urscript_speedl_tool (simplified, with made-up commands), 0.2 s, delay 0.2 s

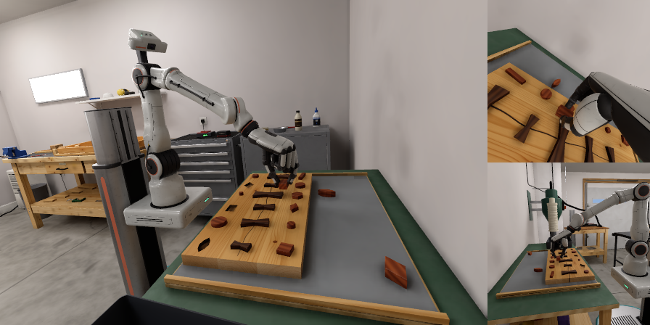R 108 277 798, 7 100 -2, 94 -7 -34, 9, tips 22 46 176, 22 89 178, 10 64 89, -15 60 80, -31 59 73. Base. Camera 369, -3 25 97, 99 10 0

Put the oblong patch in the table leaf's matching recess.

speedl(in_tool([-0.155, -0.177, -0.011, -0.01, -0.02, -0.07]), a=5)
rq_move(255)
set_thumb([0.000, 0.000, 0.000])
set_index([0.000, 0.000, 0.000])
set_middle([0.000, 0.000, 0.000])
set_ring([0.000, 0.000, 0.000])
set_little([0.000, 0.000, 0.000])
set_base([0.000, 0.000, 0.00])
